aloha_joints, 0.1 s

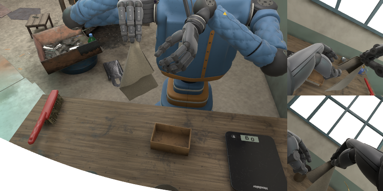R joints 106 61 -56 135 44 -74 63, 542 -201 1185, 72 16 -67, 66 14 74, 0, tips 15 38 124, 24 49 124, 6 49 125, -13 48 121. L joints 94 3 -60 112 27 -97 131, 537 -129 1117, 37 -78 -50, -91 -42 0, 37, tips 17 -21 123, 26 -74 124, 6 -74 124, -15 -73 121. Torso joints 231. Camera 1049 -83 1478, -69 -14 -71, -17 99 -4
[1.648, 0.045, -1.046, 1.950, 0.478, -1.696, 2.286, 0.38, 0.017, -0.021, 0.123, 0.026, -0.074, 0.124, 0.006, -0.074, 0.124, -0.015, -0.073, 0.121, 1.853, 1.061, -0.972, 2.357, 0.776, -1.290, 1.102, 0.00, 0.015, 0.038, 0.124, 0.024, 0.049, 0.124, 0.006, 0.049, 0.125, -0.013, 0.048, 0.121, 0.231]

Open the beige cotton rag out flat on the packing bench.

[1.648, 0.045, -1.046, 1.950, 0.478, -1.696, 2.286, 0.38, 0.017, -0.020, 0.123, 0.026, -0.073, 0.124, 0.006, -0.074, 0.124, -0.015, -0.074, 0.121, 1.853, 1.061, -0.972, 2.357, 0.776, -1.289, 1.102, 0.00, 0.019, 0.062, 0.115, 0.023, 0.036, 0.119, 0.006, 0.042, 0.122, -0.013, 0.048, 0.121, 0.231]
